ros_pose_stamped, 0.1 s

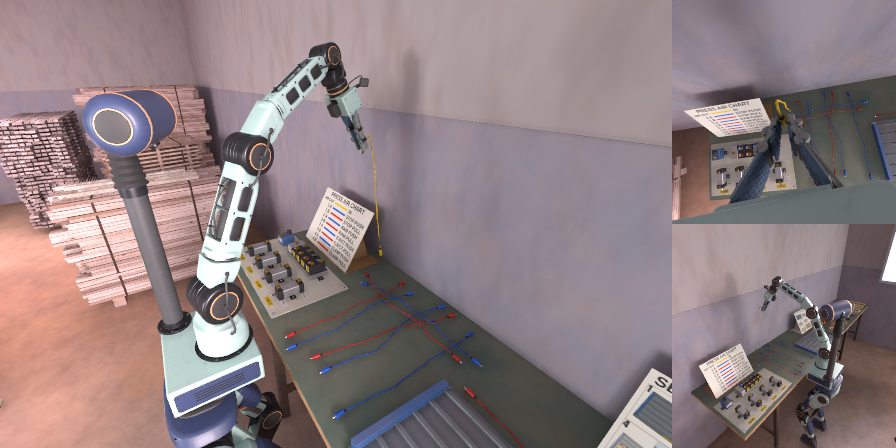R 571 158 612, 47 5 -88, 10 -99 0, 13. Base. Camera -15 -695 818, 45 78 -43, 86 -50 -2
pose: {position: {x: 0.5713, y: 0.1584, z: 0.6124}, orientation: {x: -0.968, y: -0.049, z: -0.244, w: 0.014}}
gripper: {position: 0.0125}
base: {forward: 0.0000, left: 0.0000, turn_left: 0.000}

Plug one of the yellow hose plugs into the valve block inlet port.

pose: {position: {x: 0.5713, y: 0.1584, z: 0.6125}, orientation: {x: -0.968, y: -0.049, z: -0.245, w: 0.014}}
gripper: {position: 0.0003}
base: {forward: 0.0000, left: -0.0002, turn_left: 0.000}
